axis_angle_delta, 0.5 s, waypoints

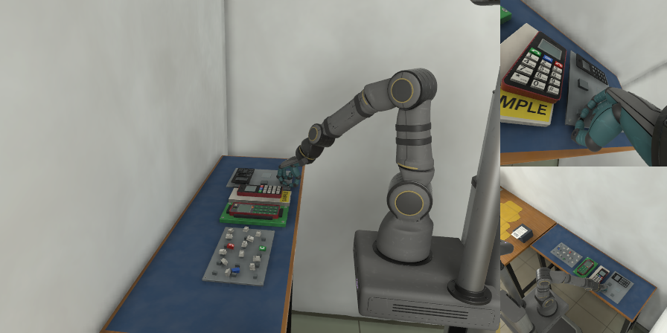R 383 -231 4, 0 0 -100, 86 -52 0, 2, tips 15 27 90, 16 47 92, 6 36 58. Base. Camera 277 1026 538, 17 -92 -35, -98 -18 0

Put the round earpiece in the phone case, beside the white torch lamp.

position: 0.7 1.2 1.9; rotation: 0.85 0.45 -0.27 2.7; gripper: 0.0; thumb: 0.0 0.3 -0.1; index: 0.0 -0.3 -0.2; middle: 0.0 0.0 0.0
